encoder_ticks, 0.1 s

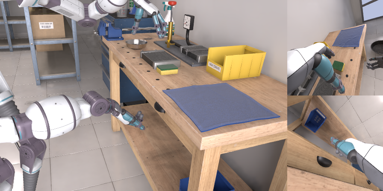R joints 51 15 -68 93 -143 28 6, 613 297 776, 48 86 15, -8 22 -97, 0, tips 83 118 99, 33 100 130, 7 105 138. L joints 15 64 24 128 62 -85 25, 545 474 1076, 0 0 -100, -100 0 0, 119, tips 21 14 152, 30 -130 154, 6 -130 154. Torso joints 488. Camera 1034 -640 1324, -37 82 -43, 91 42 3
2626,2219,1270,3101,422,2367,2114,0,83,118,99,33,100,130,7,105,138,2224,2777,2323,3506,2750,1081,2327,119,21,14,152,30,-130,154,6,-130,154,488

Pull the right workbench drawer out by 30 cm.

2624,2218,1272,3101,420,2366,2115,0,83,118,99,33,101,131,7,105,137,2223,2776,2324,3506,2750,1082,2327,119,21,14,152,30,-130,154,6,-130,154,488
